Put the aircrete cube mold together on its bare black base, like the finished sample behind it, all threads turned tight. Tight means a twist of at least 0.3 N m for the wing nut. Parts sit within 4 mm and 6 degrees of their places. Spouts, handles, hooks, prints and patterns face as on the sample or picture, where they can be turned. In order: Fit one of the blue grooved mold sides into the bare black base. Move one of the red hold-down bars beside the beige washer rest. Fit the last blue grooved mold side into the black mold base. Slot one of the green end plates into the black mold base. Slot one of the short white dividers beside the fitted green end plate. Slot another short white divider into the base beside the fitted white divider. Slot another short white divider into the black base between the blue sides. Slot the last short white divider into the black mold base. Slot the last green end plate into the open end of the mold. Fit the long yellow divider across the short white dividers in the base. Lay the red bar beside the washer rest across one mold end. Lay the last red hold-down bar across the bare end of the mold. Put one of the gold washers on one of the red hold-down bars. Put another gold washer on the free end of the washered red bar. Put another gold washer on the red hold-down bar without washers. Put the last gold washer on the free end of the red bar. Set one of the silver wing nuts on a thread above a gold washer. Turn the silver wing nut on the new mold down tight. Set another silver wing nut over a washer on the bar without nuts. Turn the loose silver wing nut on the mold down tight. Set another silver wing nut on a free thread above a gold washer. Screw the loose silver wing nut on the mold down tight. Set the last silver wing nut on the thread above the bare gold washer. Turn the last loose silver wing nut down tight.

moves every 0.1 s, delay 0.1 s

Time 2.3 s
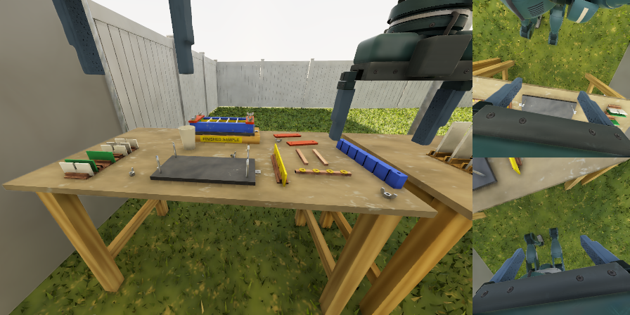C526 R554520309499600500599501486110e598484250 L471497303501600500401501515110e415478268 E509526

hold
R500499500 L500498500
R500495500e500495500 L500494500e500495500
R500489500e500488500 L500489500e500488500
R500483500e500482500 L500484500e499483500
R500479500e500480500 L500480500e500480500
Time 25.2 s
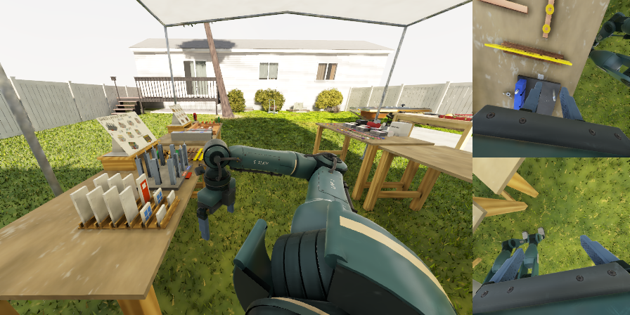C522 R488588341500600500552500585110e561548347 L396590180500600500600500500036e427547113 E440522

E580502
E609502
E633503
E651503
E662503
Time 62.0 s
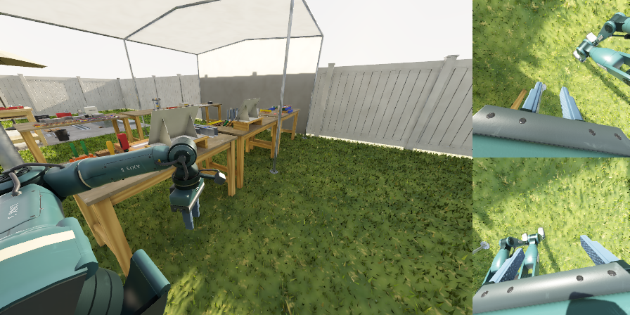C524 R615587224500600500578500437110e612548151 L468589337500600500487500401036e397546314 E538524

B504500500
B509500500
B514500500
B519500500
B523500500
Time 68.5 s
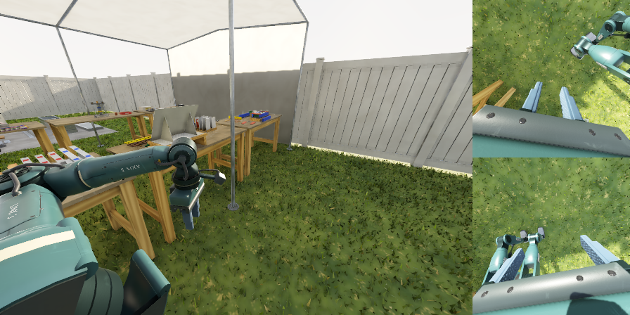C524 R615587224500600500578500437110e612548151 L468589337500600500487500401036e397546315 E538524

B534502502
B538503502
B541503502
B543503503
B546503503
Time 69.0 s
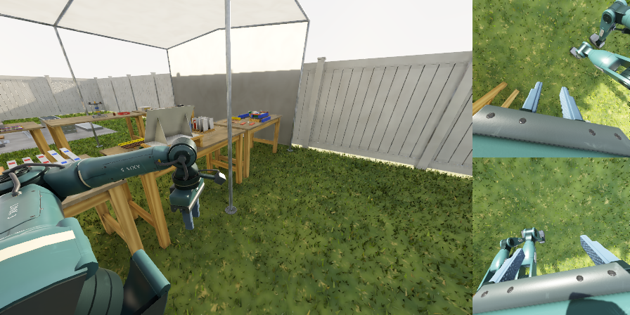C524 R615587224500600500578500437110e612548151 L468589337500600500487500401036e397546314 E538524

B549503503
B552503503
B554503504
B556504504
B559504503
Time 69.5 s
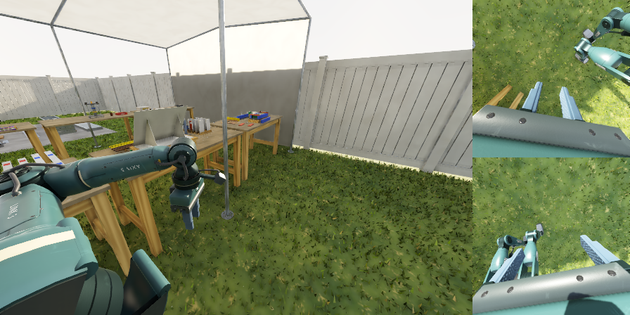C524 R615587224500600500578500437110e612548151 L468589337500600500487500401036e397546314 E538524

B562504503
B563504504
B565505504
B567505504
B568504504
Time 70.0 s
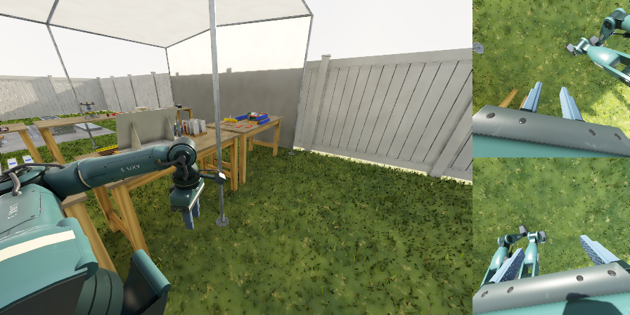C524 R615587224500600500578500437110e612548151 L468589337500600500487500401036e397546315 E538524

B570504505
B572505505
B573505504
B574505504
B575505505
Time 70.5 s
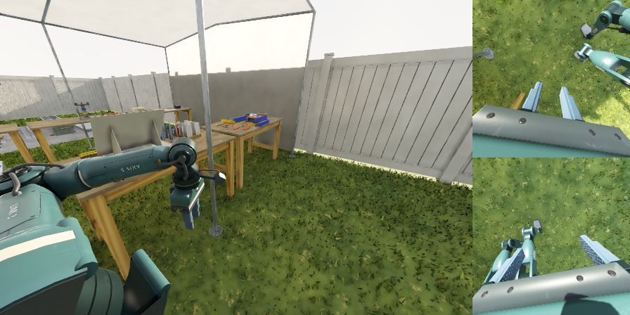C524 R615587224500600500578500437110e612548151 L468589337500600500487500401036e397546314 E538524

B576505505
B577505505
B577505505
B577505505
B577505504
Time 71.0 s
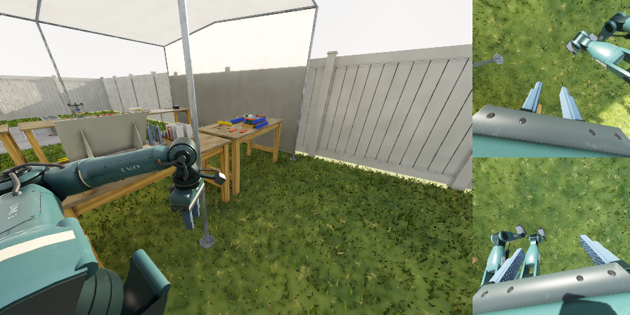C524 R615587224500600500578500437110e612548151 L468589337500600500487500401036e397546314 E538524

B577505504
B577505505
B577506505
B576506505
B575505505
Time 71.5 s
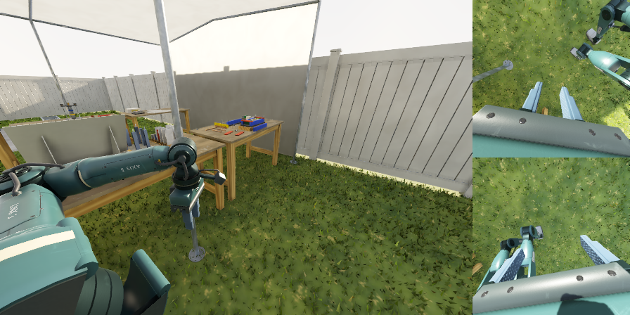C524 R615587224500600500578500437110e612548151 L468589337500600500487500401036e397546315 E538524

B575504505
B574505504
B572505504
B572505504
B570504504
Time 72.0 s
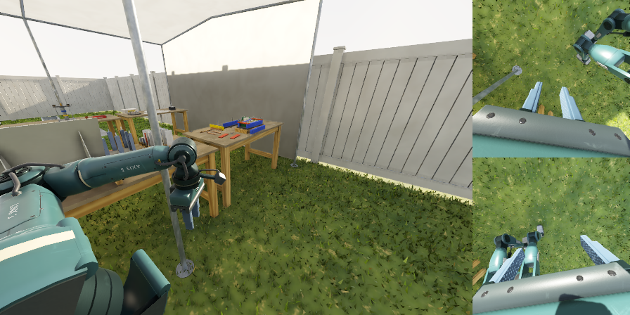C524 R615587224500600500578500437110e612548151 L468589337500600500487500401036e397546314 E538524

B569504504
B567505504
B565505504
B562504504
B560504504
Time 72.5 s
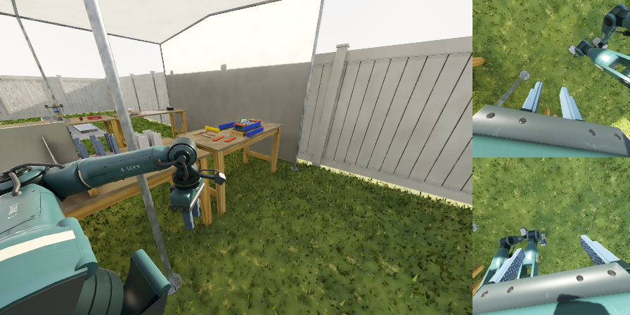C524 R615587224500600500578500437110e612548151 L468589337500600500487500401036e397546314 E538524

B558504504
B557504504
B555503503
B551503503
B548503503
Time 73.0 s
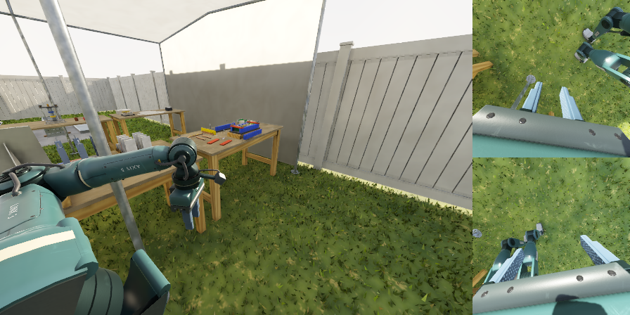C524 R615587224500600500578500437110e612548150 L468589337500600500487500401036e397546314 E538524

B545503503
B543503503
B540503502
B537502502
B534502502
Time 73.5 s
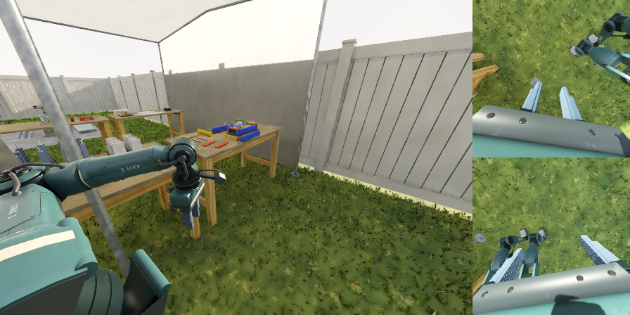C524 R615587224500600500578500437110e612548151 L468589337500600500487500401036e397546314 E538524

B530502502
B527502502
B524502502
B520501501
B517501501
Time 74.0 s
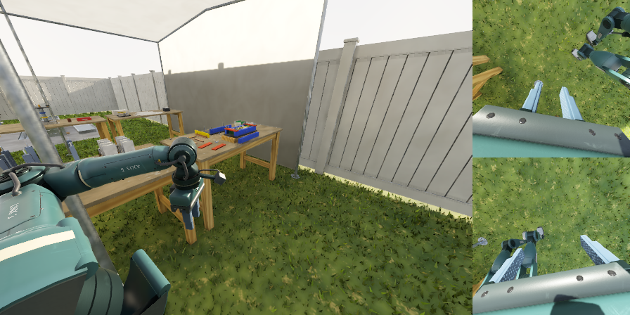C524 R615587224500600500578500437110e612548151 L468589337500600500487500401036e397546314 E538524

B514501501
B510501500
B507500500
hold
B502500501
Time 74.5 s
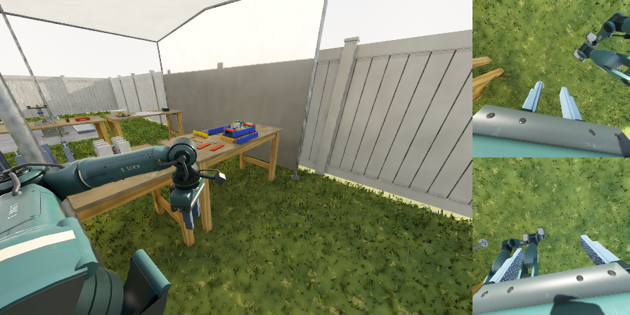C524 R615587224500600500578500437110e612548151 L468589337500600500487500401036e397546314 E538524

B504500502
B509499504
B513498505
B517498507
B521498509
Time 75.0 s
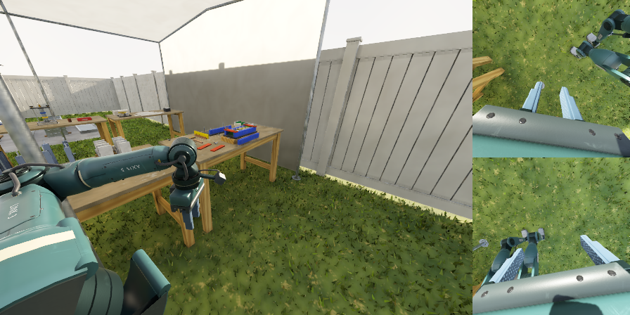C524 R615587224500600500578500437110e612548151 L468589337500600500487500401036e397546314 E538524

B526498511
B529497512
B533497513
B537496515
B540496517
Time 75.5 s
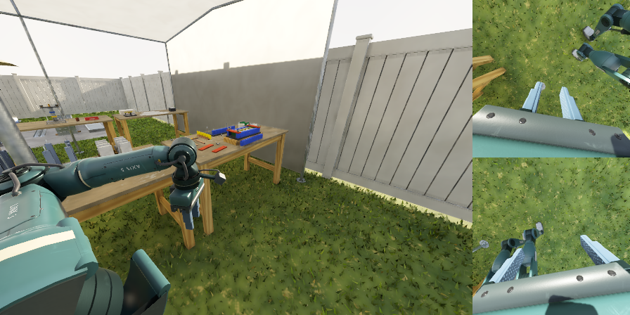C524 R615587224500600500578500437110e612548151 L468589337500600500487500401036e397546314 E538524

B543496518
B547496520
B551495521
B554495522
B556495523
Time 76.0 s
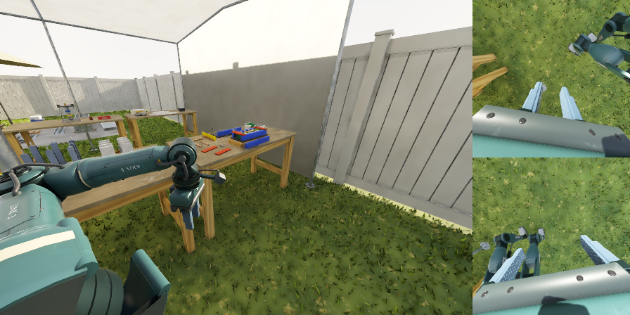C524 R615587224500600500578500437110e612548151 L468589337500600500487500401036e397546314 E538524

B559495525
B561494526
B564494527
B567494528
B568494528
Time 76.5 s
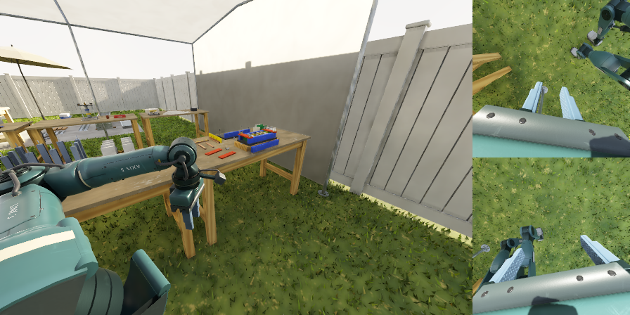C524 R615587224500600500578500437110e612548151 L468589337500600500487500401036e397546315 E538524

B570494529
B572494530
B573494531
B574494531
B575494531
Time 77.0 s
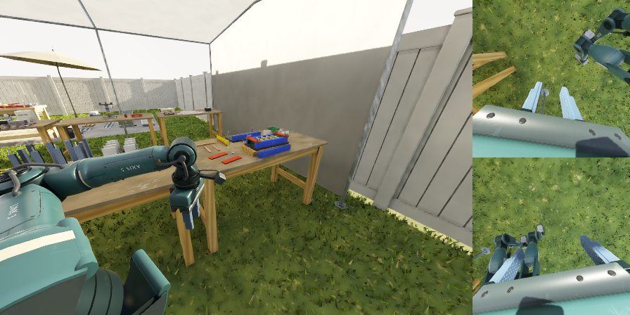C524 R615587224500600500578500437110e612548151 L468589337500600500487500401036e397546314 E538524

B576494531
B576493532
B577493532
B576494532
B576494532
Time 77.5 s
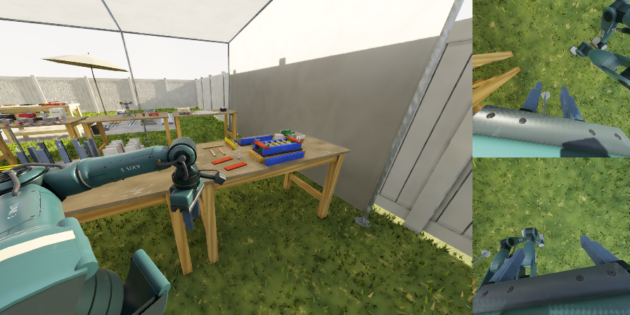C524 R615587224500600500578500437110e612548151 L468589337500600500487500401036e397546314 E538524

B575494531
B576494531
B574494531
B573493531
B571493530
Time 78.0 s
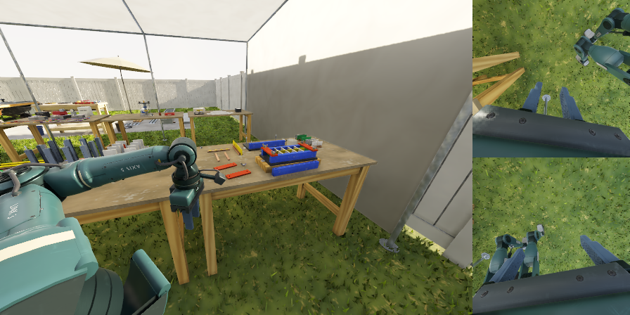C524 R615587224500600500578500437110e612548151 L468589337500600500487500401036e397546314 E538524

B570494529
B568495528
B566495527
B564494527
B562494526
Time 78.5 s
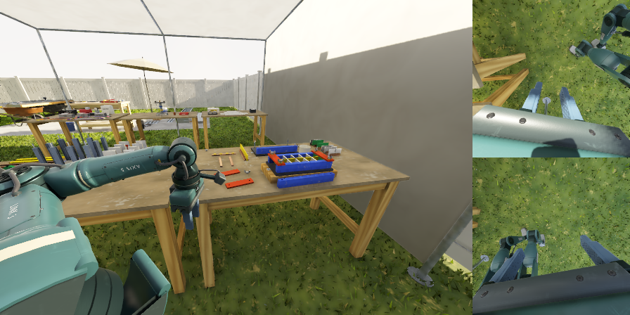C524 R615587224500600500578500437110e612548151 L468589337500600500487500401036e397546314 E538524

B558495524
B556495523
B553495523
B551495521
B548495520
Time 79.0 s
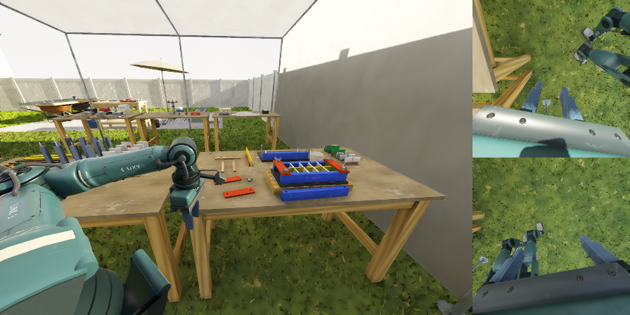C524 R615587224500600500578500437110e612548151 L468589337500600500487500401036e397546314 E538524

B544496518
B540496517
B537497515
B533497514
B529497512
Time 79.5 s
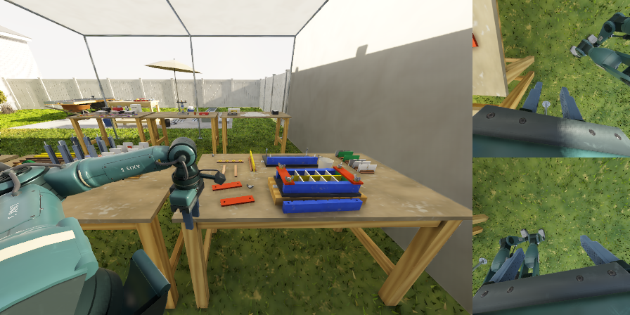C524 R615587224500600500578500437110e612548151 L468589337500600500487500401036e397546314 E538524

B525497511
B521498509
B517498507
B513498505
B509499504
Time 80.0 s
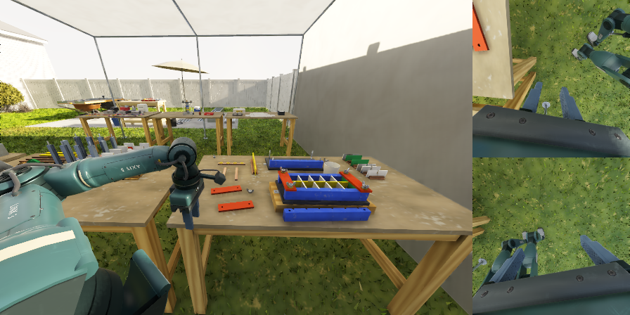C524 R615587224500600500578500437110e612548151 L468589337500600500487500401036e397546314 E538524

hold
hold
hold
hold
hold
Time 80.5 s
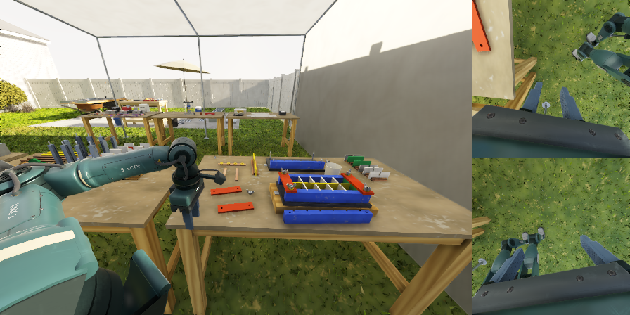C524 R615587224500600500578500437110e612548151 L468589337500600500487500401036e397546314 E538524

hold
hold
hold
B504503499
B510508498
B518514496
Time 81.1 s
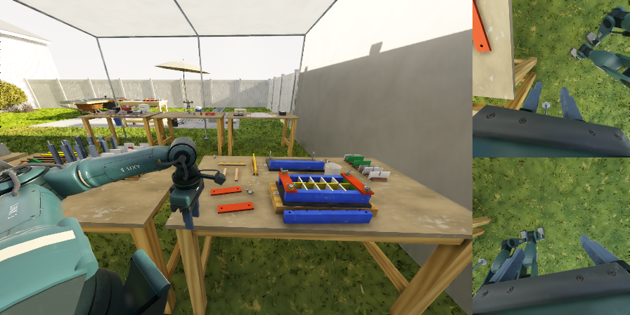C524 R615587224500600500578500437110e612548151 L468589337500600500487500401036e397546315 E538524

B526520495
B533525493
B538529492
B542532492
B545534491
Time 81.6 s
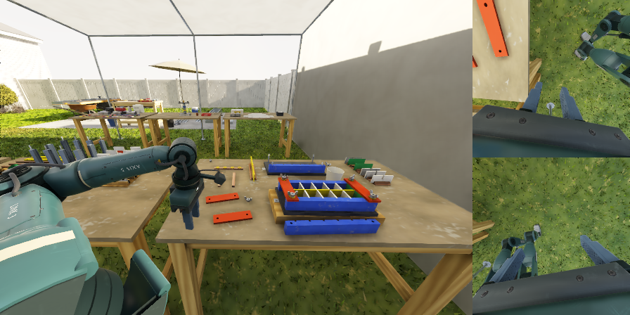C524 R615587224500600500578500437110e612548151 L468589337500600500487500401036e397546314 E538524

B546535490
B546535490
B546535491
B544534491
B540531492
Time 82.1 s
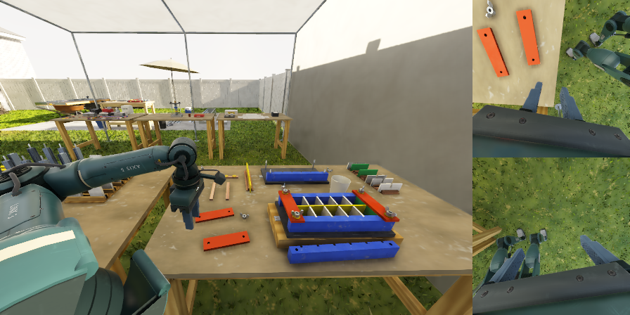C524 R615587224500600500578500437110e612548151 L468589337500600500487500401036e397546314 E538524

B535527493
B530523494
B524518495
B516512496
B508506498
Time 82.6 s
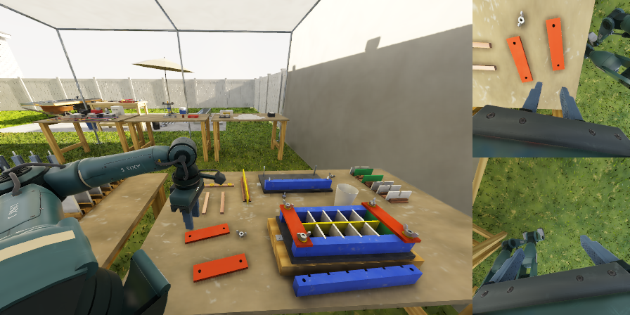C524 R615587224500600500578500437110e612548150 L468589336500600500487500401036e397546314 E538524

hold
hold
hold
hold
hold
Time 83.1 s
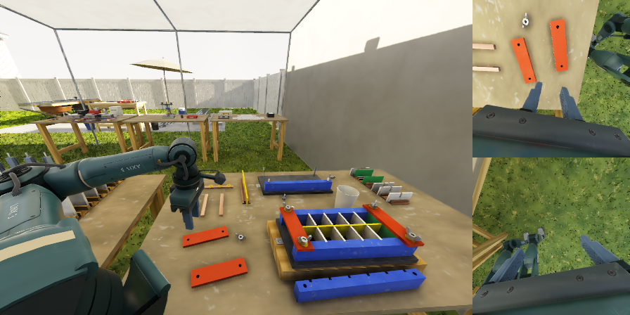C524 R615587224500600500578500437110e612548151 L468589337500600500487500401036e397546314 E538524

L503505499500499500529
L506512497500497500500
L512524495500494500500
L517534493500491500500
L521541491500489500500
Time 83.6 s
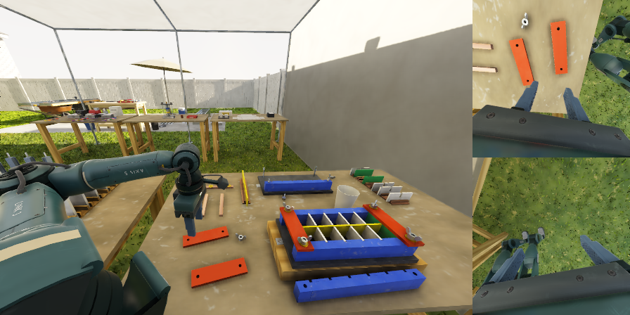C524 R615587224500600500578500437110e612548151 L471594336500600500492500400056e399546316 E538524

L523544490500488500500
L524546490500487500500
L524546490500487499500
L522543491501488499500e528503522
L518538493501490500500e528503520
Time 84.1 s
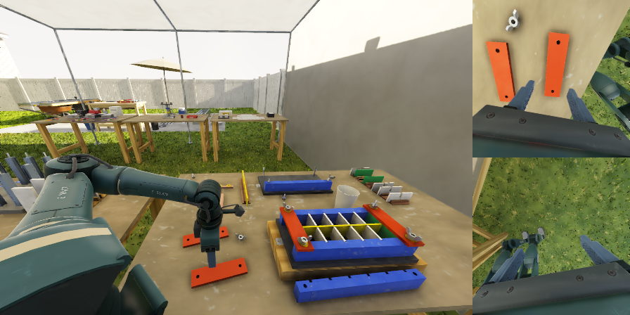C524 R615587224500600500578500437110e612548151 L483618331500600500514500401065e410545327 E538524

L511528496500494500500e520503513
L505518498
L501508499
hold
hold
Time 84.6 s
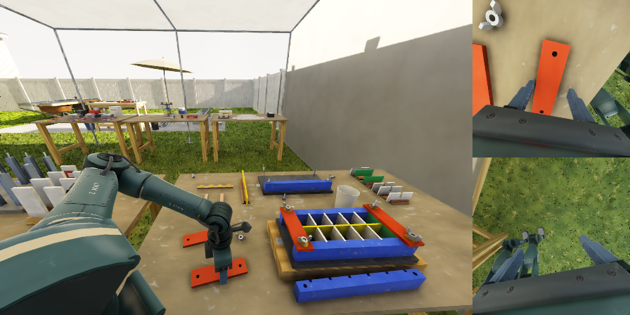C524 R615587224500600500578500437110e612548151 L488631329500600500524500403065e420547333 E538524

hold
L498502502
L495504504500499500500
L495507504
L496510503
L498510502
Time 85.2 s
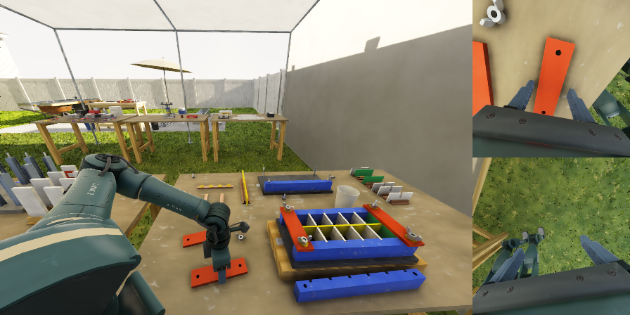C524 R615587224500600500578500437110e612548151 L487633330500600500525500403065e419547333 E538524

L499508501
hold
hold
hold
L500500500500500499460
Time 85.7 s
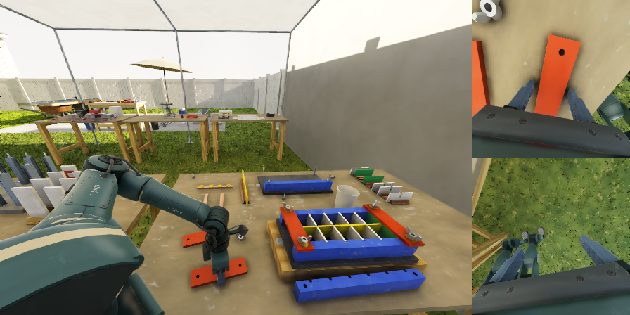C524 R615587224500600500578500437110e612548151 L486636330500600500525500403065e419548333 E538524

L500500500500500499460
L500500500500500500460
L500500500500500501460
L500500500500500500460
L500500500500500500490
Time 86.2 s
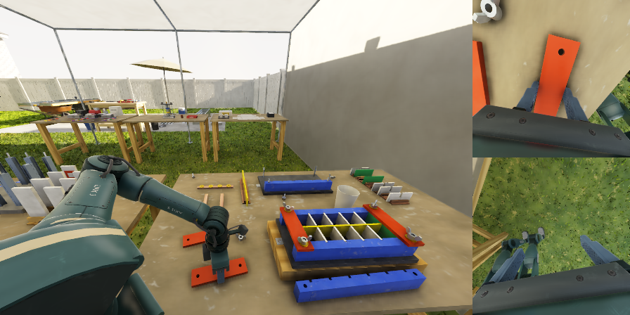C524 R615587224500600500578500437110e612548151 L486636330500600500524500403048e419548333 E538524

L500496500500500500490
L500490500500500500490
L499482506
L497476515
L493478529500502500500
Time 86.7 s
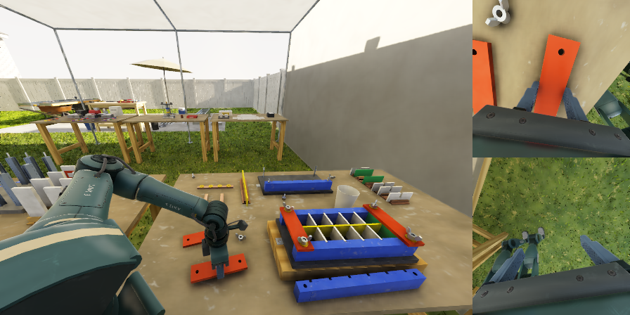C524 R615587224500600500578500437110e612548151 L486631332500600500524500403048e417547332 E538524

L490488543501503500500
L488497553501503500500
L487500555500503500500
L487500555500504500500e506497505
L487499555501504500500e511497506
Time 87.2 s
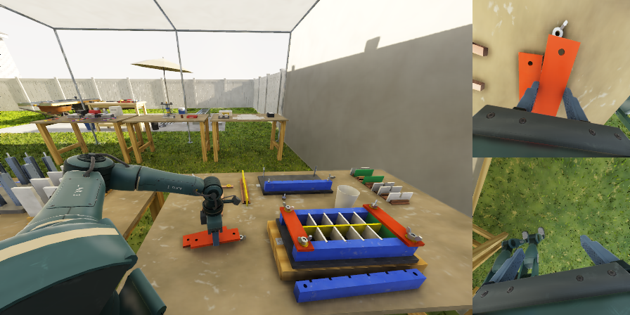C524 R615587224500600500578500437110e612548151 L480627357501600500520499402048e414546330 E538524

L487500556501503500500e515497508
L487500555501503500500
L487499555501504500500
L487500555500504501500
L488502551501503501500
